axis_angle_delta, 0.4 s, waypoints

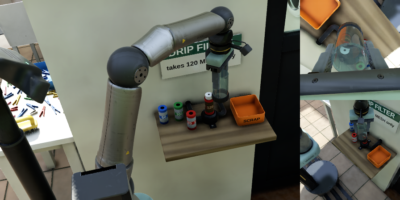R 306 -402 213, 1 0 -100, -75 66 0, 53. Camera -626 -105 952, 77 -5 -63, -16 -98 -13

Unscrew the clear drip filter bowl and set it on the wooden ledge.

position: -3.5 -1.8 -0.4; rotation: 0.01 0.00 -1.00 44.1; gripper: 4.3
